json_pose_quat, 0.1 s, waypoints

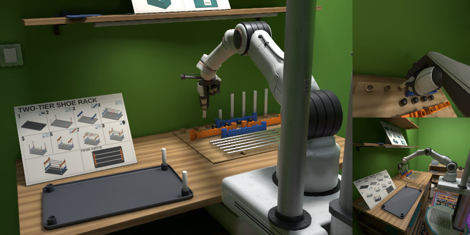R 935 -167 140, 20 -11 -97, 86 -46 23, 6, tips 22 51 177, 33 79 178, 9 77 178, -14 60 80, -31 59 72. Base. Camera -597 639 602, 88 -38 -29, -40 -91 -4
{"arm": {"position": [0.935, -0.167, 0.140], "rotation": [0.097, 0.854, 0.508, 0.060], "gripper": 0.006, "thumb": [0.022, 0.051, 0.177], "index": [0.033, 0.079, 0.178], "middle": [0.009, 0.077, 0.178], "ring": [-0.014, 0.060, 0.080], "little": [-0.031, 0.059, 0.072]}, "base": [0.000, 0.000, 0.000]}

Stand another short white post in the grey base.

{"arm": {"position": [0.905, -0.122, 0.142], "rotation": [0.099, 0.861, 0.496, 0.058], "gripper": 0.000, "thumb": [0.022, 0.062, 0.174], "index": [0.032, 0.075, 0.177], "middle": [0.009, 0.072, 0.177], "little": [-0.030, 0.058, 0.073]}}
